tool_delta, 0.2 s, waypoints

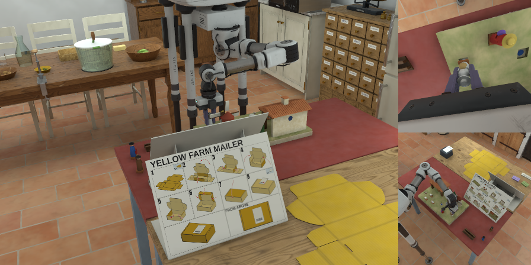R 7 764 1586, 1 100 1, 93 -1 37, 22. Base. Camera 847, -2 46 89, 100 5 0

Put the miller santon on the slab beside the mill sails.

R500500510500500500478 B500500500
